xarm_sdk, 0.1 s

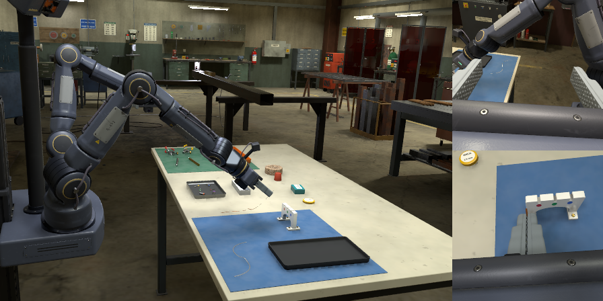R 677 -289 963, 76 -8 -65, -11 -99 0, 0. L 378 70 1203, -2 -100 -7, -100 2 1, 110. Camera 17 -1517 1442, 37 90 -24, 93 -37 4
right.set_servo_cartesian([676.9, -289.2, 963.2, -179.8, -49.7, -6.2])
right.set_gripper_position(1)
left.set_servo_cartesian([377.8, 69.7, 1202.9, 171.0, -86.0, -82.4])
left.set_gripper_position(850)

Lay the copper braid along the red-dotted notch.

right.set_servo_cartesian([687.6, -309.0, 946.2, -180.0, -50.2, -5.9])
right.set_gripper_position(21)
left.set_servo_cartesian([377.7, 69.3, 1202.9, 171.9, -86.0, -83.3])
